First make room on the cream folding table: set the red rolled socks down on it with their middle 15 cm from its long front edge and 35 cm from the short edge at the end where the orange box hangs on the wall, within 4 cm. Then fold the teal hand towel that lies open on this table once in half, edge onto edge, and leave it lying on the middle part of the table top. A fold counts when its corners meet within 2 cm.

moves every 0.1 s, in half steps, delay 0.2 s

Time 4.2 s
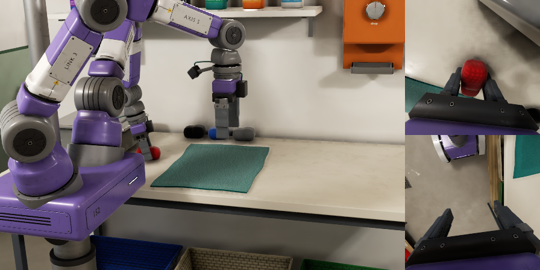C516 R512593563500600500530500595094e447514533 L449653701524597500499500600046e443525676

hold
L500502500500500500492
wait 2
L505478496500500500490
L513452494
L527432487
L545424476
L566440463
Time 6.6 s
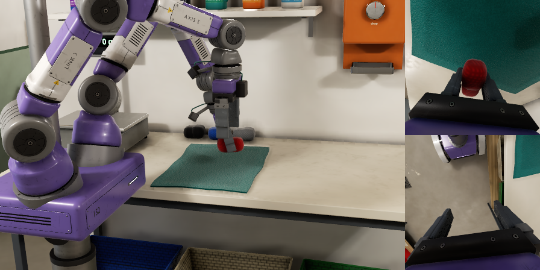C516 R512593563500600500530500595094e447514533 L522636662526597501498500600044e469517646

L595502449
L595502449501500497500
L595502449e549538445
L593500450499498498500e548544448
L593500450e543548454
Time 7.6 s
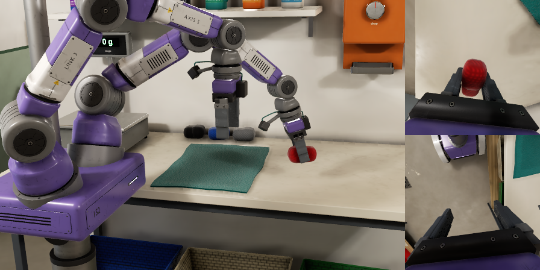C516 R512593563500600500530500595094e447514533 L575637634528596500497500600044e497540620

L554550473
L540556480
L527550487
L516540492499500498538
L508522497
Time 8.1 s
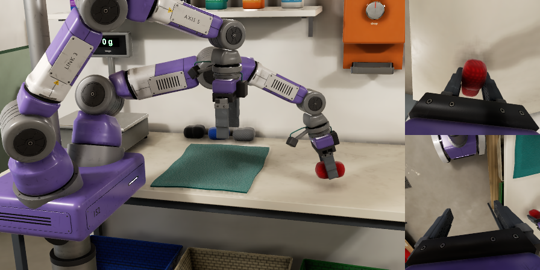C516 R512593563500600500530500595094e447514533 L593649624529596501496500600044e507568616

hold
hold
hold
hold
hold
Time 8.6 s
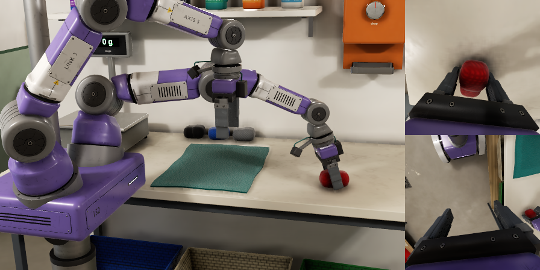C516 R513593563500600500530500595094e447514533 L594654624529596501496500600075e507571616

hold
hold
hold
hold
R497504509500492500500 L494480500
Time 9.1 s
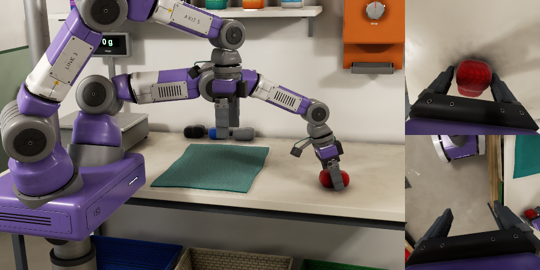C516 R512593563500600500530500595094e447514533 L594653624529596501496500600082e507571616

R492510522499482498496 L487460500
R488516534501474497500 L479444505
R484520541501468497493 L467438513501500502497
R486522545501464497500 L458444527499498503500
R484522546501464497500 L451458542497494505500
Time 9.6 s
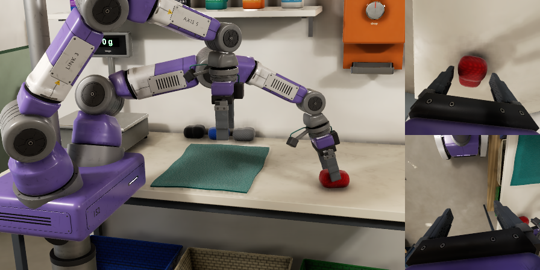C516 R511596568501600501515499599094e447514534 L590644625530596501496500600082e505561615

R484522546501464497497 L445474555497494505500
R484522546501464497494 L441486562497494505500
R486522545501464497500 L440496567497492505496
R486522545501464497497 L440500567497492505493
R484522546503464497500 L441502568497492505500
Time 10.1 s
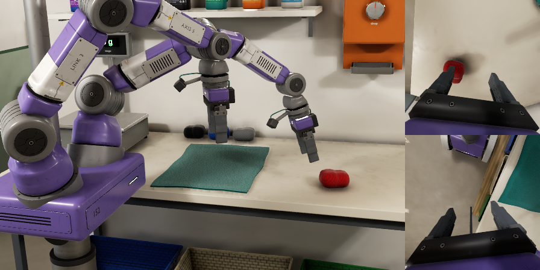C516 R506602581503600502480499598081e448515538 L576635638526597500491502600075e498542621

R484522546503464497500 L441502568497492505497
R483522544501464497500 L441502568497492505500
R484520546501464497495 L440502567497492505500
R486522545501464497500 L440502567497492505500e479484532
R486522545501464497497 L441500568497492505495
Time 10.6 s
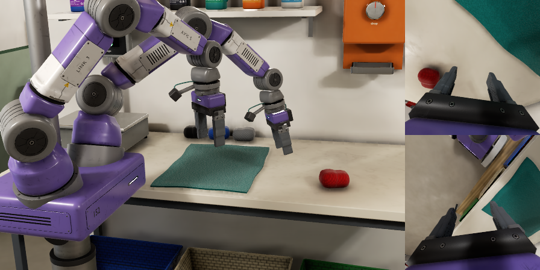C516 R502608593505600505448498585073e451517542 L559636657522598500483504599069e492534633

R483522544501464496500 L439500569497492505500
R484520546503464495497 L439502569497492505500
R484522546501464497500 L441502568497492505500
R486522545501464497497 L441502568497492505495
R484522546501464497500 L440502567498492507500
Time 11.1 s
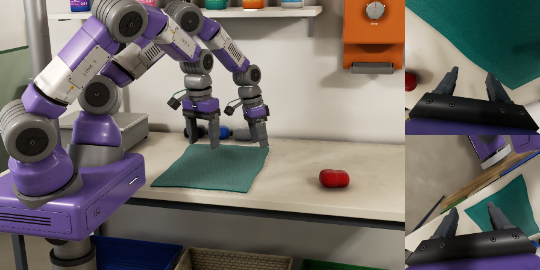C516 R497614607506600508419500559067e455522549 L541636678517598499475506597064e484530645

R484520546501464497497 L440502567497492505497
R484520546501464497500 L441502568497494505500
R484522546501464497497 L441502568497492505500
R481522544503464497500 L441502568497492505500
R479522543503464497500 L441502568497492505495
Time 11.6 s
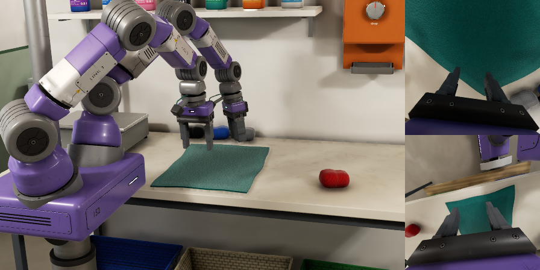C516 R493620619505599510405501531058e458526554 L526637695513599497469507595056e480530653

R471524539501464497500 L440500567497492505500
R463524536501464497494 L440502567497492505497
R456526532501464497500 L441502568499492504500
R448526528501464497496 L441502568499492504500
R439528525501464497500 L440502567497492505500
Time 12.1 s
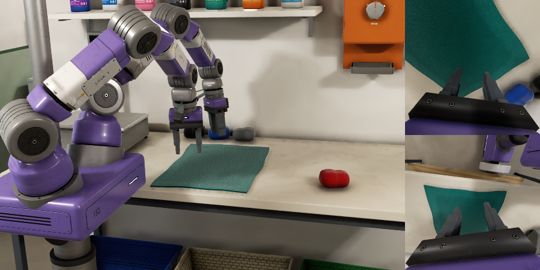C516 R484627631503599514400504493052e460532561 L508637715509600496460507592048e474534665

R429528522501464497496 L440502567497494505495
R424528517501466497500 L443500563497494505500e490530533
R425528515501466497500 L448500558497492503500e491532530
R438522510501472497500 L457502548499494503500
R454516509501480497500 L467502539499496503500
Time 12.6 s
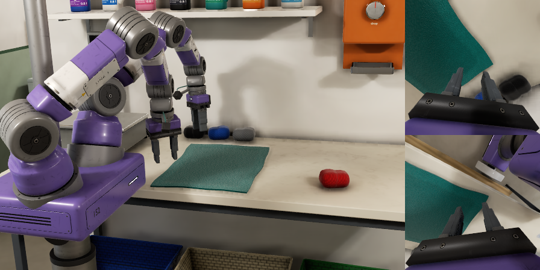C516 R466634636501599515407506463044e458532566 L493637732505600494455508589043e471540673

R474508505502490499500 L482500521
R492504501500498500497
R500500500500500500497
R502500499500500500497
hold
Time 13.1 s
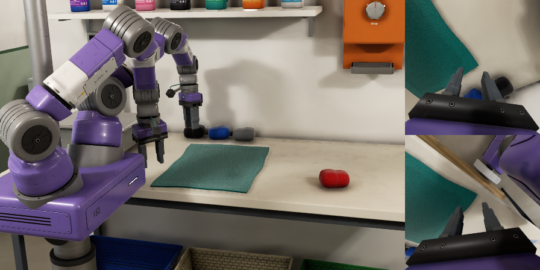C516 R458637637500599516413508452044e455532570 L487637738504600493452508587043e469545678

R500500500500500500497
R500500500500500500497 L500500500
hold
hold
hold
hold
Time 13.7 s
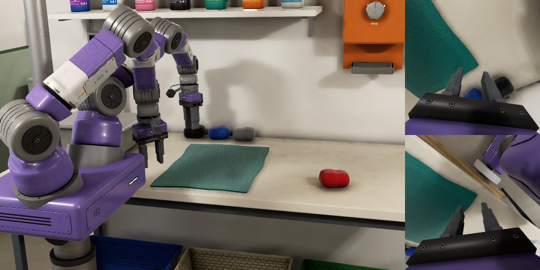C516 R458637637500599516413508452041e455532570 L487637738504600493452508587043e469545677

R500522500 L501522502
R500546500 L501546504
R501562502 L500564506
R501564502 L499566504
R500554500 L499556503
R500540500 L500538500502498499500
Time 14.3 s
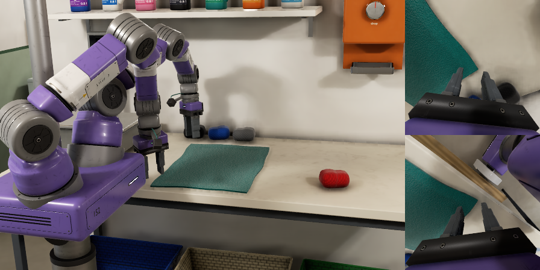C516 R458648638500599516413508452041e456536574 L487648739504600493452508587043e470551680

R502520499 L500520500
hold
R501508497
hold
L500506500
L500508500
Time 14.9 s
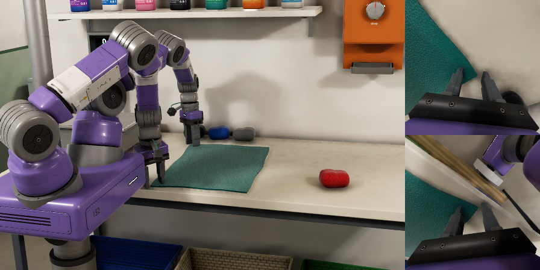C516 R458654638500599516413508452041e457541578 L487654739504600494451508587043e471556682

R501506497
hold
R502508499500500500492 L502510499498500501490
R504508501 L503508495
R508506504498500501482 L506508492500500500480
R512506504 L507506489
R515506506501500497478 L504506494501500502490
R507506502 L506508492
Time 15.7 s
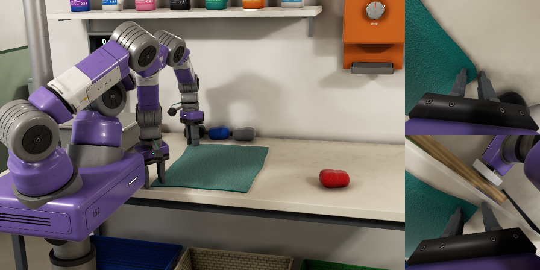C516 R459654638500599516413507452029e458542578 L488654738504600493451508587023e471555681

R507506502498500501493 L504508492500500500493
R510506505499500503493 L505506490500500500493
R509508503 L504506492
hold
hold
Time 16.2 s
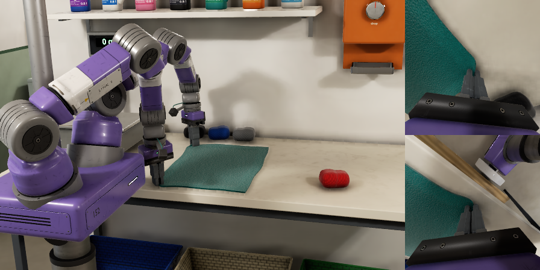C516 R461654640500599516413508452006e459543578 L489654736504600493451508587004e472554680

hold
R511492496498508501500 L513492494498494501500
R523476494498516501500 L524478490498484501500
R535460492501524502495 L535462490500476500500
R540452488503528501500 L540452488501470497500
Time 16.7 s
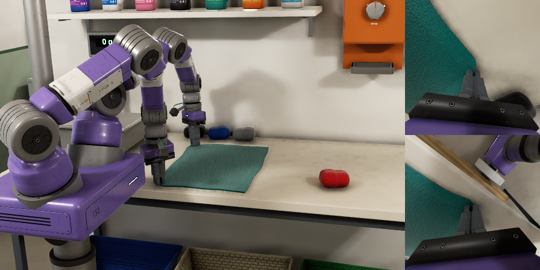C516 R463653640500599516412508453005e459543577 L490654735504600493450508586004e473553679

R546448487501534502500 L546448487501466497500
R549448488499536503500 L548448486500464500500
R549448488501536502500 L550448485500464500500
R550448485501536502500 L548448486499464498500
R550448485501536502500 L548446486499464498500
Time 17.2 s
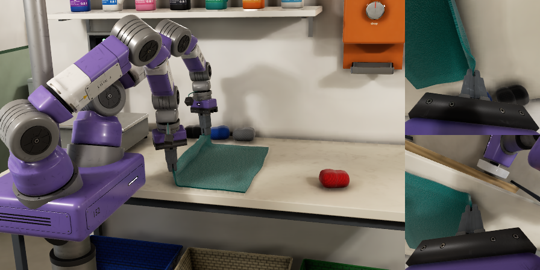C516 R476639637503599516402506483003e459535569 L503640731507600495425508566004e477545671

R549450488501538502500 L548448486499464498500
R549458488501538502500 L548458486500464500500
R550468485499536503500 L548468486500464500500
R548482486499536503500 L548484486501464497500
R547498488501536502500 L544498487501462497500
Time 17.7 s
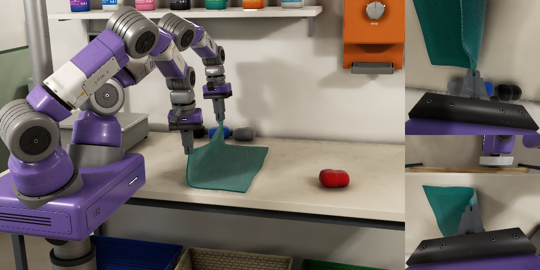C516 R488627633507599515401504515003e458532565 L515627728509600498409509540004e480542666

R545514489500536500500 L542512488499462498500
R542524488500538500500 L542522488499464498500
R542530488501538502500 L542532488499464498500
R542534488501536502500 L542534488502464499500
R540534488501534502500 L539534489502466499500
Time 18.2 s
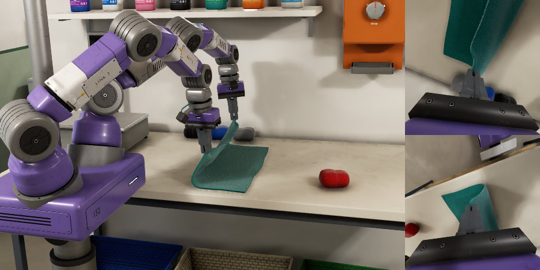C516 R500627629510599512412503548003e460534566 L527627724510599501401510506004e485545662

R537530492500530500500 L536532488499470498500
R529524492500524500500 L529524492499476498500
R520518496500518500500 L520516496502482499500
R509508497502510499500 L509508497502490499500
hold
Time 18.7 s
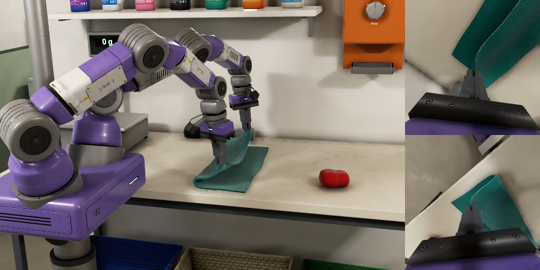C516 R511636627511599509430501572003e463542570 L538636721510599505404511476004e491554660

hold
R500500500
hold
hold
hold
hold
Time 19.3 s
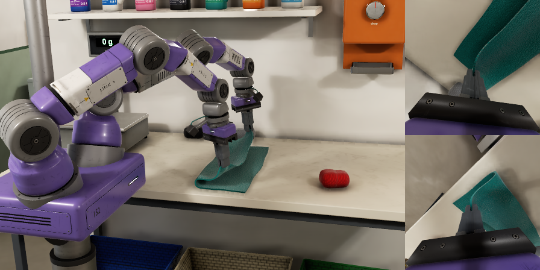C516 R512637626512599509433501574003e464543570 L539637720510599506405511472004e492555659

hold
R511512496498506501500 L510512499498494501500
R521522495499512503500 L520522496498488501500
R529530492501516502500 L528532495500484500500
R533534491500518500500 L530534494501482497500
R533536491500518500500 L530532494499482498500
R531532492500516500500 L530530494500484500500
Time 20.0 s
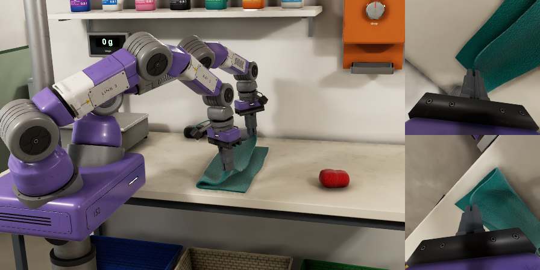C516 R517642625512599508440501580003e466550571 L543642720510599506408511463004e494562660

R527526493502514499500 L524528496500486500500
R520520496502510499532 L520520496499490498530
R509512497 L510510499
L502504499
hold
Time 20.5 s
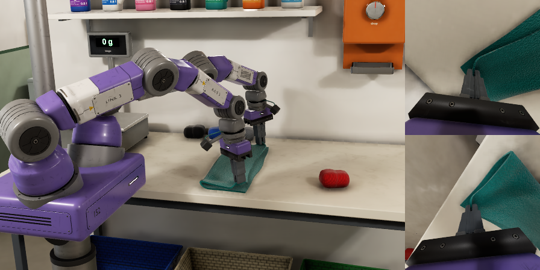C516 R524649623512599507450500587003e469557572 L550649718509599507413512452004e495572661

hold
hold
hold
hold
hold
R500480500500500500505 L498480501500498500506
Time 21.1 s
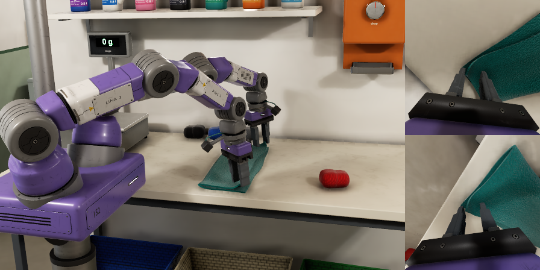C516 R524649623512599507451500587035e469557573 L550650718510599507413512452034e495572661

R497458499500500500519 L497458499500498500520
R489438493 L491436492
R480426486500500500540 L482426485500502500540e503430465
R470424479500500500540 L471424478500500500540e499416458
R461432473498500501540 L464432470501500502540
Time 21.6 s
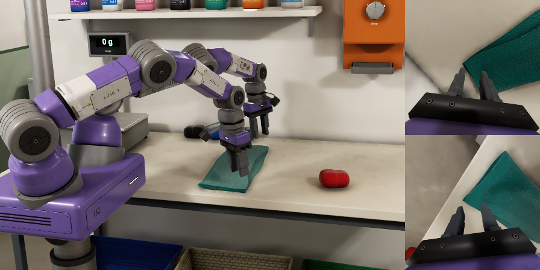C516 R523639622513599507451500587046e467551571 L548639717510599507414512451042e495565659

R464448474498500501527 L465448472501500502530
R472466480 L471466478
R486484490501500502500 L485484488
L497496497
R500500500
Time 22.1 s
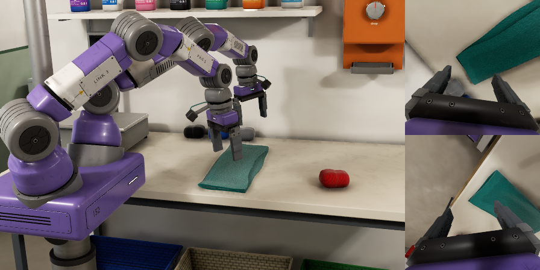C516 R514624616513599507451500587094e461533563 L540624710510599507413512451094e492543648

hold
hold
hold
hold
hold
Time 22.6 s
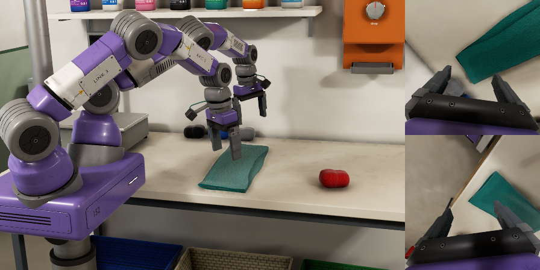C516 R514624616512599507451500587094e461533563 L540625710509599507413512451094e492544648

hold
hold
hold
hold
hold
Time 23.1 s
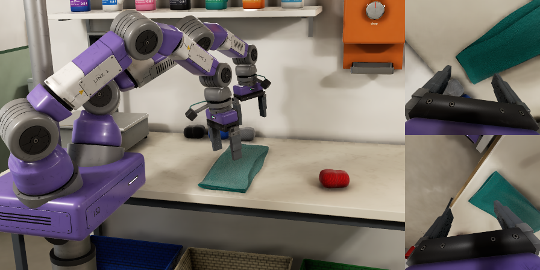C516 R514624616512599507451500587094e461533563 L540625710509599507413512451094e492544649

done
